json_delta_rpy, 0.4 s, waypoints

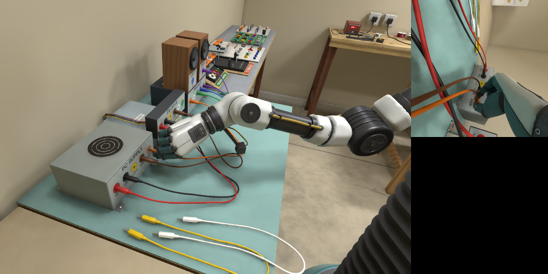R 713 -270 55, 75 -37 -54, 48 88 7, 0, tips 13 35 124, 17 56 125, 7 45 63, -10 43 57, -22 42 52. Base. Camera 677 229 464, -13 -80 -59, -99 11 6

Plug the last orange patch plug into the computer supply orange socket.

{"arm": {"position": {"x": 6.7, "y": -2.9, "z": 0.6}, "rotation": {"roll": -0.1, "pitch": -0.1, "yaw": -0.2}, "thumb": {"thumb_x": 2.0, "thumb_y": 11.5, "thumb_z": -3.4}, "index": {"index_x": 1.9, "index_y": -12.1, "index_z": -4.5}, "middle": {"middle_x": 0.0, "middle_y": -0.1, "middle_z": -0.3}, "ring": {"ring_x": 0.0, "ring_y": 1.0, "ring_z": -0.8}, "little": {"little_x": 0.4, "little_y": -0.8, "little_z": -0.4}}}
